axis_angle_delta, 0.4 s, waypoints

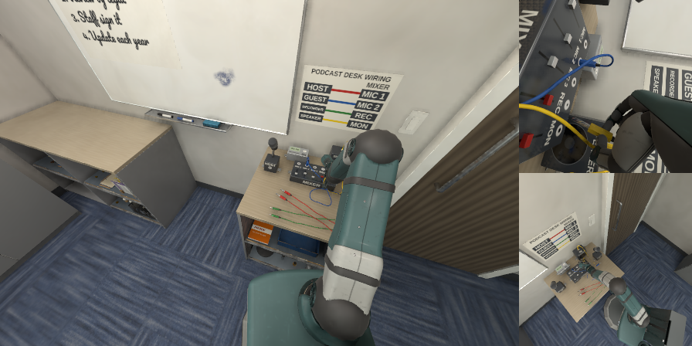R 686 -244 130, 42 -71 -57, 89 43 13, 2, tips 19 33 107, 19 55 109, 7 45 63. Base. Camera 19 171 790, 67 -1 -74, -2 -100 0

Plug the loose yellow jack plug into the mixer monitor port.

position: 1.7 -2.6 -2.0; rotation: -0.97 0.16 0.17 6.5; gripper: 0.0; thumb: 0.0 1.0 -0.7; index: 0.3 -1.5 -1.0; middle: 0.0 0.0 0.0
base: 0.0 0.0 0.0
